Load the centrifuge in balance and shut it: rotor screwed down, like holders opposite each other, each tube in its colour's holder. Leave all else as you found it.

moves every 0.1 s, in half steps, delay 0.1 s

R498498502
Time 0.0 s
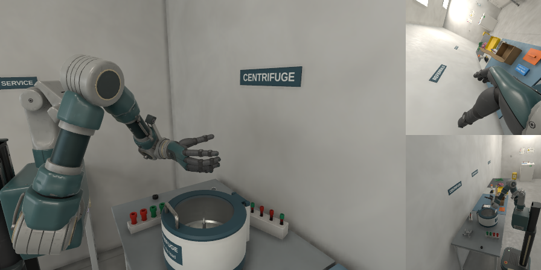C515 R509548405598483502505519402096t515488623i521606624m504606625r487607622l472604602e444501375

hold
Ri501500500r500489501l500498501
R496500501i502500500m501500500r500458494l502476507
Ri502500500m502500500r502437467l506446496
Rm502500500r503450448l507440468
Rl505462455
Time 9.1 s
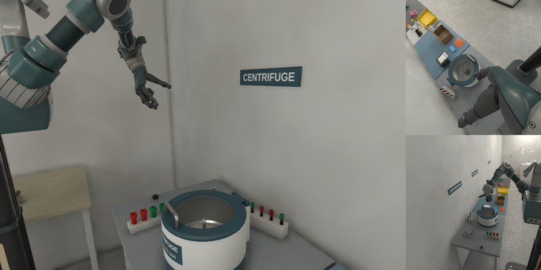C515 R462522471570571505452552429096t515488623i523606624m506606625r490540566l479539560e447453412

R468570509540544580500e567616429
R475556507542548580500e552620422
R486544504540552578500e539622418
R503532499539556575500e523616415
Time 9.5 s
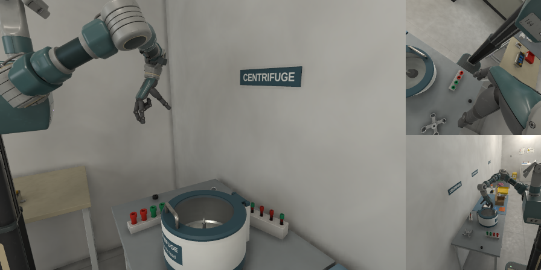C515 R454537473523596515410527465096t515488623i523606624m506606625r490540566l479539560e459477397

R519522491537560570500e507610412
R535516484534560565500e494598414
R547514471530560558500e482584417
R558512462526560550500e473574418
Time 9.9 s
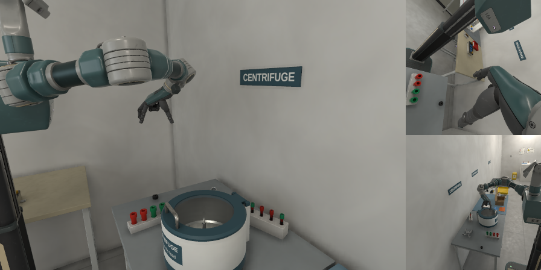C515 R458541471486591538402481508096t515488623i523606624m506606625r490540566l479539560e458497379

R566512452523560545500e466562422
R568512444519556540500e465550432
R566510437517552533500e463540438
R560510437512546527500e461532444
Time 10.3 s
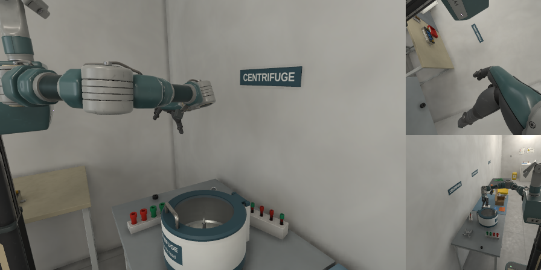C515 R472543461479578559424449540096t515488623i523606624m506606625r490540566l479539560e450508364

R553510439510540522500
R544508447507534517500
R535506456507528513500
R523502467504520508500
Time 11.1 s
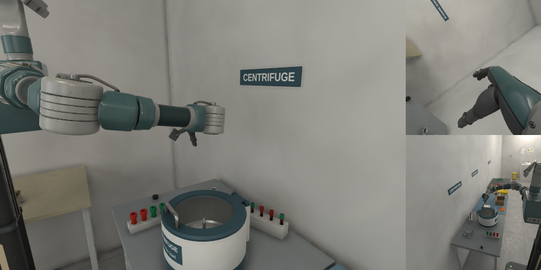C515 R487545446489569571452433557096t515488623i523606624m506606625r490540566l479539560e442511353

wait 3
R495498503
R492496504
hold
R494498500
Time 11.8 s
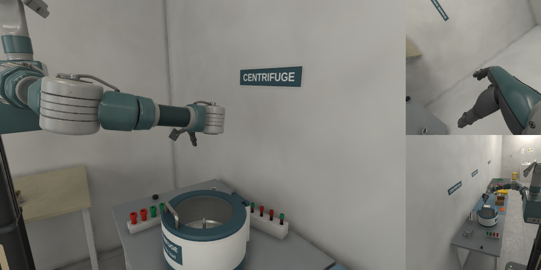C515 R487545446489569571452433557096t515488623i523606624m506606625r490540566l479539560e442511353

hold
hold
R492502487502502501500t500504501i500493501m500496500
R486506472501506503500t500509501i500487501m500491500
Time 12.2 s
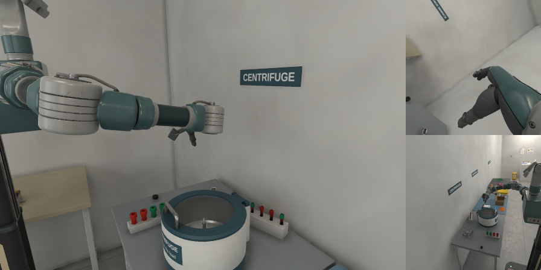C515 R486545446489569572452433557096t515488623i523605624m506606625r490540566l479539560e442511352

R479510454505516506500t500511501i501486501m500488500
R474512443507528511500t500513500i501489500m500488500
R473516439510540514500t500512500i500489500m500488500
R471516438512546516500t500512500i500489500m500488500
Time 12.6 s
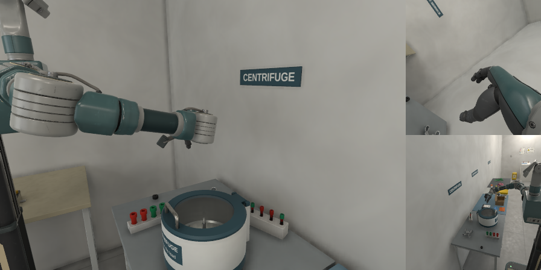C515 R483548436496566575465428561073t515502624i524588626m506592625r490540566l479539560e430508341

R471516438514550517500t500513500i500489500m500488500
R471516440515552517500t500512500i500489500m500488500
R471516440515552519500t500510500i500495500m500489500
R471516440513552519500t500502500i500496500m500495500
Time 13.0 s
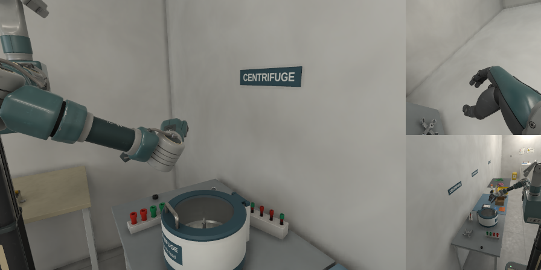C515 R478551423517559579498420560043t515517624i524574626m506576625r490540566l479539560e414499331

R473514441513552519500t500502500m500497500
R473514441514552517500i500497500
R473514441514552517500t501512498i499493499m500493498r500500498l500501498e438480483
R472514443514550517500t500501500i500499500m500499500r500500499l500501500
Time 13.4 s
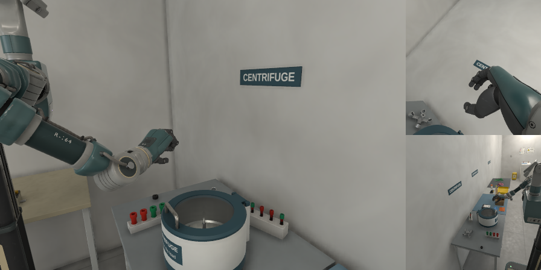C515 R474554410538555574530417547036t515521624i524571626m506572625r490540566l478539560e401493327

R474514443512542514500t500499500i500502500r500500501
R477514447509532511500t499496501r500500501
R482512457506520508500
R489510469
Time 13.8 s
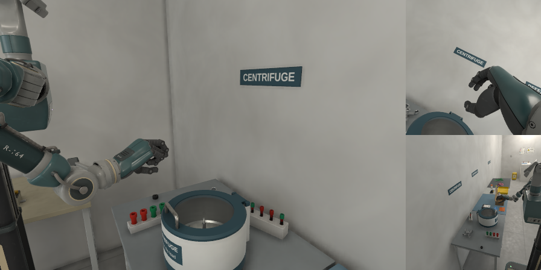C515 R469557398553554565549418529034t515522624i524571625m506571625r490540566l478539560e392490326

R494506486499502502500
hold
R499498504
hold
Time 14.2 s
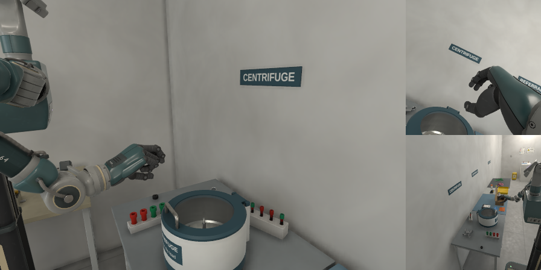C515 R468558394553555564551418528034t515522625i524571625m506571625r490540566l478540560e392489326

hold
hold
R501500503
R503500503
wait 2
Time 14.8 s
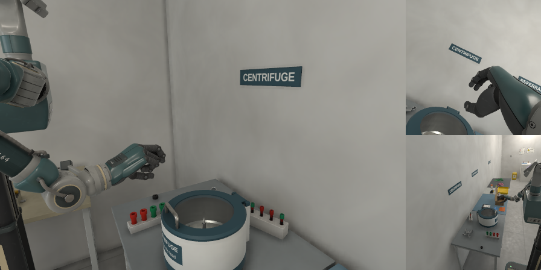C515 R469558394553555564551418528034t515522625i524571625m506571625r490540566l478540560e392490326

hold
R497518503
R499540504
R500566506
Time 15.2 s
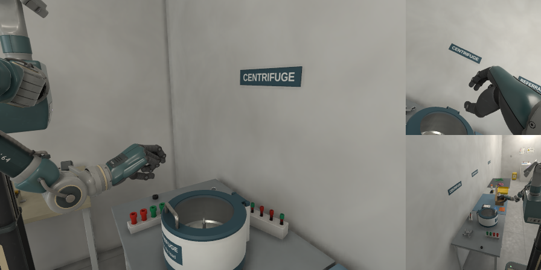C515 R468561395553555564551418528034t515522625i524571625m506571625r490540566l478540560e395492326

R503584509
R504594514
R507594519500500500500
R511592524
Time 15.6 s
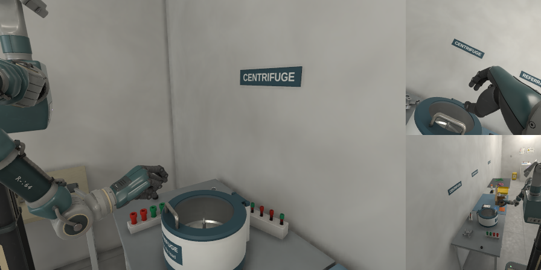C515 R469578396553555565551418528034t515522625i524571625m506571625r490540566l478540560e413502331

R516586530e581568549
R519566533e554562540
R518544531t500504500i500497500m500497500
R516524524t500507500i500495500m500495500
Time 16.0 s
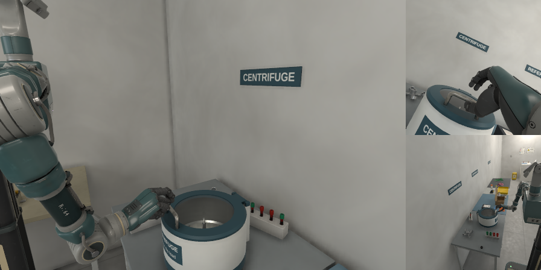C515 R473594402553555565550418528034t515522625i524571625m506571625r490540566l478540560e426514339

R512514521i500495500m500495500
R507506513t500505500i500495500m500495500
R501502504t500505500i500495500m500495500
Ri500495500m500495500
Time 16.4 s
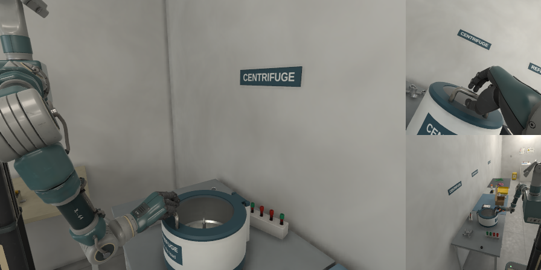C515 R476598405553555564551418528021t515529625i524565626m506564625r490540566l478540560e428517341

Rt500505500i500494500m500495500
Rt500505500i500494500m500495500
Rt500505500i500494500m500495500
Rt500500499i500494500m500495500
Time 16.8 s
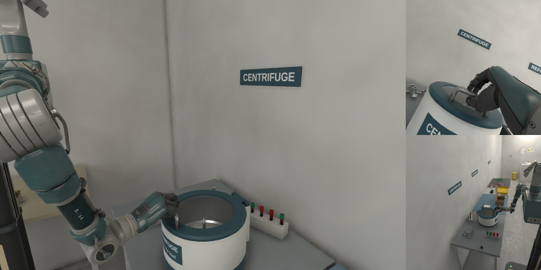C515 R476598405553555564551418528009t515534625i524558626m506558626r490540566l478540560e428517341

Ri500499500m500495500
Rm500495500
Rt501511497i499494498m500497498r500500499l501500499
Rt502520494i498490496m500495496r500500497l501500497
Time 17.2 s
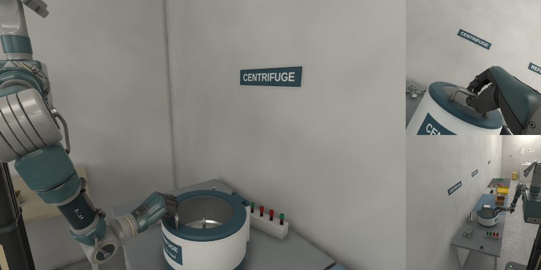C515 R476598405553555564551418528007t515533624i524557626m506552626r490540566l478540560e428517341

Rt503525491i497487495m499492494
Rr500500497l501500497
R496496501501500498500t502522492r500500497l500500498
Rm500493496r500500497l500500498
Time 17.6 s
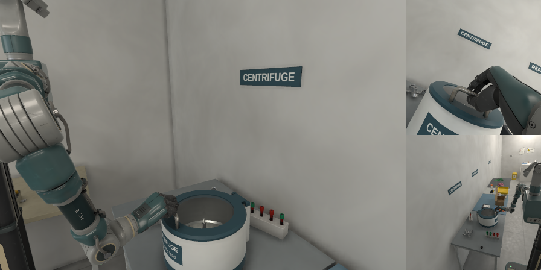C515 R476598406553555564551418528002t515537624i523555626m505552624r490540563l479540556e428517341

Ri498487495r500500497l500500498
hold
Rr500501497l500501498
R498490499499500502500
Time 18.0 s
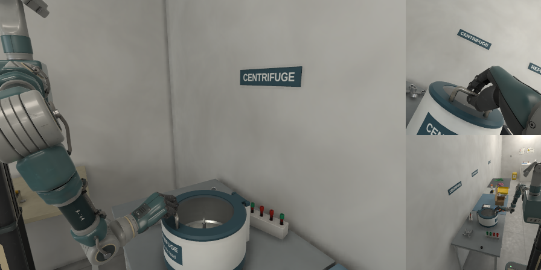C515 R476598406553555565550418527002t515537624i525555626m506552624r491540559l479540554e428517341

R499478502496500505500
R501468503496500507500r499501498l500501498
R503462503496500507500
R509452505493500510500
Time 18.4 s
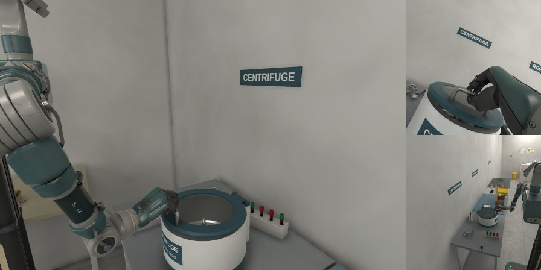C515 R477593406551558563554421529001t515537624i525555626m506552624r490541556l478541551e425512338

R516438509491500516500m500494497r500502499
R525420514487500521500
R536406518486500525500e431448466
R545400523485500527500e437464474
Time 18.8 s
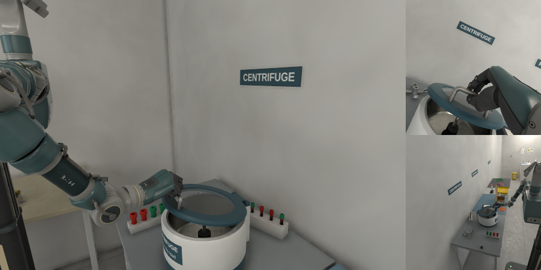C515 R482579409541570558565433535000t516537624i525554626m506550624r490543556l478542551e413501331

R552404527485502527500
R547422523486502523500
R533448517491500516500i496487494m499496497
R522468511493500508500
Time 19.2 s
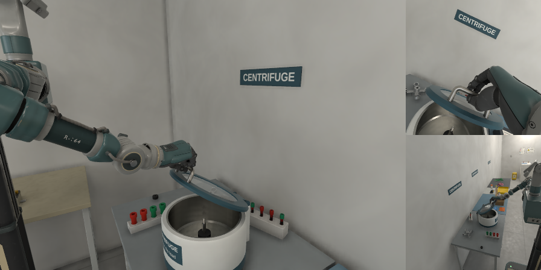C515 R490565413528581551575448541000t516538624i525555626m506551624r490543556l478542551e408498329

R517476507496502505500
R517476507496502505500
R518476510496502505500e516484509
R518476508496502505500e522476511
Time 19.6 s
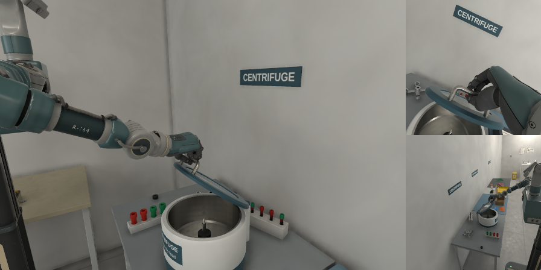C515 R494561415524584549577453542000t516539624i525555626m506551623r490543556l478542551e410497330

R516478509496502507500e525472514
R518474510496500505500i495485494m500496499e524468516
R518476510496500505500e524468516
R522476511496502505500e526468517
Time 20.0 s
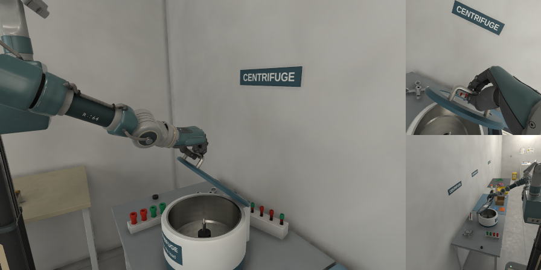C515 R497557417520586547580458544000t516539624i523555626m506551624r490543556l478542551e415490333

R522478511496502507500
R522478511496500507500t500519492
R522478511496500505500
R522478511496502505500
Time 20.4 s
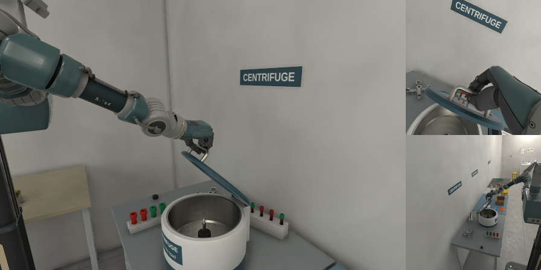C515 R501554419515589544582464545000t516539624i523555626m506550624r490543556l478542551e420483337

R522478511496502505500
R531474516495502509500
R547468523491502514500e544478541
R561462532490500520500t499519492m500497498e555482551
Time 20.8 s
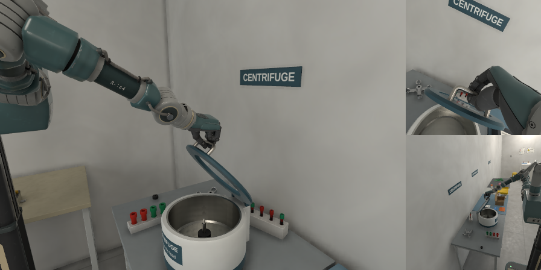C515 R507550422508591540584472546000t516539624i522555626m506550624r490543556l478542551e427475345

R574462538486502523500e566488565
R585466544486502525500e577490583
R592472548485502527500e583496602
R593480550485500527500e585508617
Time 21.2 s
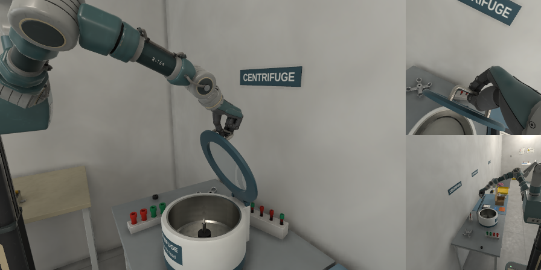C515 R523544431491595530588494548000t515540623i522555626m506550624r490543556l478542551e442471362

R587490549488500525500e579526621
R578496544488500524500e573548622
R561502534490502520500e557552612
R538506525491502514500e538530606
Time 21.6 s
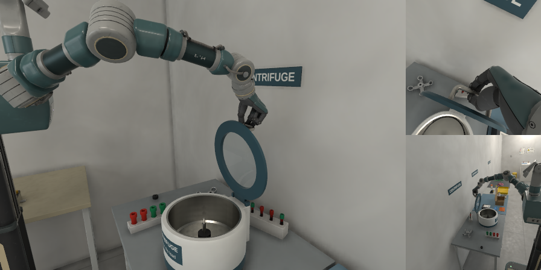C515 R540543440473594521587514548000t515541623i522554625m506550623r490543556l478542551e457478387

R517500514t500518493i498485494m499494497e520506578
R504492508
hold
R496492501
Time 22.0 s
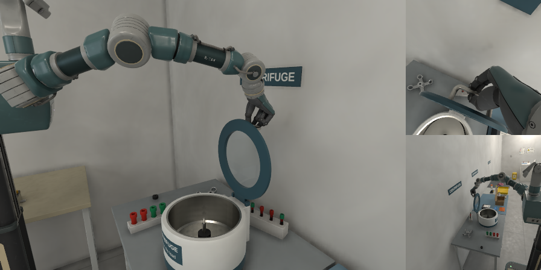C515 R543544441471594519587517547000t514541623i523553625m505548623r490543556l478542551e459478396

Rt500517493i497487494
R495494503t500508497i499494498m500498499
Rt500500499i500501500m500501500
Rt500499500
Rt500499500i500501500m500502500
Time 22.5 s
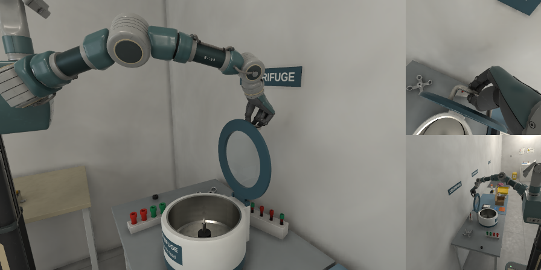C515 R543544442471594519587517547000t514538623i524555626m505549623r490543556l478542551e459478396

Rt500499500i500502500m500503500
Rt500498500i500503500m500504500
Rt501491500i500511499m500513501r500499502l501498502
Rt501489500i500509499r500498506l501498505
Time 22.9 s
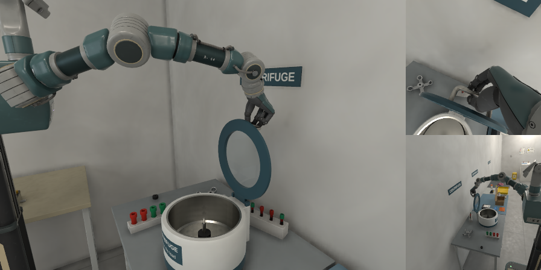C515 R543543442471594520587517547008t514535624i524559626m505555623r490543556l478541551e459478396

Rt501493501i500506500m501509502r500499505l500499504
Rt500498501r500499503l500499503
Rt500500501r500498504l500500502
hold
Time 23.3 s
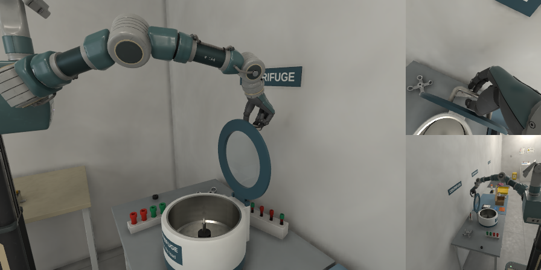C515 R543544442471594519587517547022t515528625i524565626m506564625r490540562l478539556e459478396

Rm500501500l500500502
Rr500500502
R497488501l500500502
R497472501r500501501l501500502
R497456501r500501501
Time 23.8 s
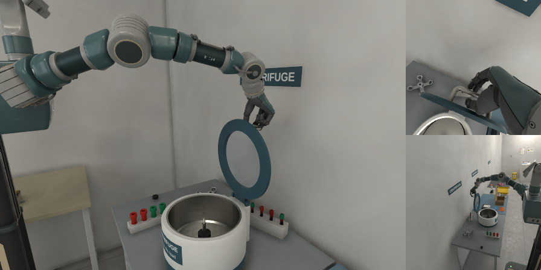C515 R543542442471594519587517547022t515528625i524565626m506565625r490539565l478539559e459477397

R494444500e503502499
R487444494499500502500t500495500i500505500m500505500e498504485
R474452481t500489500i500511500m500511500e490492465
R455452469500498500500t500487500i500513500m500513500e476476436
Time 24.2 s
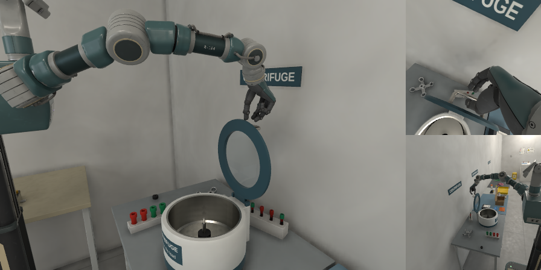C515 R542532441471594519587518547027t515526625i524568626m506568625r490540566l479539560e457475392

R436446457499496496500e461466410
R421438446498494493500
R410436440496492492500
R403436442495490490500
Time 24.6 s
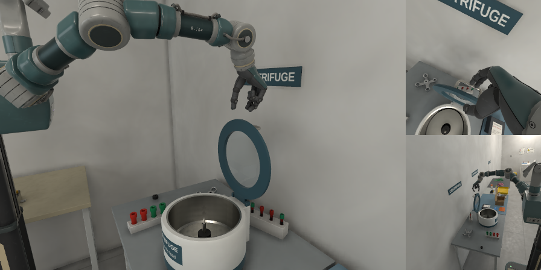C515 R529521431473595518586515549049t515515625i524579626m506579625r490540566l479539560e445466371

R403438442493488487500
R399442443492484487500
R394448443492482485500
R390458449493480483500
